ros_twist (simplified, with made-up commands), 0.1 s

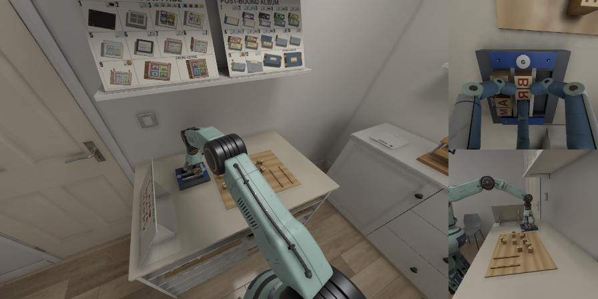R 660 101 44, 0 0 -100, -87 49 0, 25, tips 0 -20 132, 18 10 133, -18 10 133. Base. Camera 47 177 722, 70 -29 -65, -39 -92 0

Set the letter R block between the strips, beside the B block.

twist: {linear: {x: 0.000, y: 0.000, z: 0.000}, angular: {x: 0.00, y: 0.00, z: 0.00}}
gripper: {position: 0.031}
thumb: {thumb_x: 0.000, thumb_y: -0.010, thumb_z: 0.000}
index: {index_x: 0.010, index_y: 0.005, index_z: 0.000}
middle: {middle_x: -0.010, middle_y: 0.000, middle_z: 0.000}
cmd_vel: {linear: {x: 0.000, y: 0.000}, angular: {z: 0.00}}
